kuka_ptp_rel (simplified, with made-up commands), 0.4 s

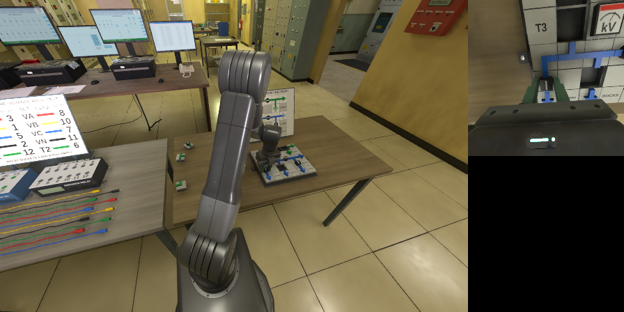R joints 37 43 92 0 45 -36, 402 -339 841, 0 0 -100, -2 -100 0, 31. Torso joints 422. Base. Head -16 43. Camera -90 -25 1469, 70 -20 -69, -28 -96 0

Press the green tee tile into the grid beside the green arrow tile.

PTP_REL {A1 -1.23, A2 -4.13, A3 -0.53, A4 0.01, A5 4.68, A6 1.71}
GRIP(22.8)
